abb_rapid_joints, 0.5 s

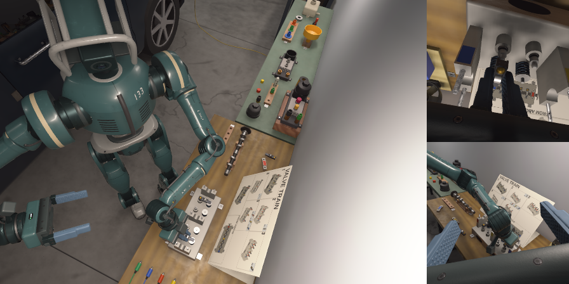R joints 10 72 9 118 -36 61 -77, 380 -218 1251, 20 96 -18, 92 -12 38, 110. L joints 63 4 -82 78 35 -97 103, 522 3 925, 40 26 -88, -54 84 0, 13. Torso joints 477. Base. Camera 687 -89 1903, -40 36 -84, 55 83 9
T_ROB_R: MoveAbsJ [9.7,72.1,8.8,118.5,-35.9,60.8,-76.9], vmax, fine, tool0;
T_ROB_R: g_MoveTo 110.0;
T_ROB_L: MoveAbsJ [63.4,3.6,-81.9,77.8,34.9,-97.2,103.0], vmax, fine, tool0;
T_ROB_L: g_MoveTo 12.6;
Set_torso [477.5];
Set_base [0.0,0.0,0.0];

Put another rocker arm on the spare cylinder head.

T_ROB_L: MoveAbsJ [62.7,3.5,-82.2,77.0,34.3,-96.3,103.0], vmax, fine, tool0;
T_ROB_L: g_MoveTo 0.0;
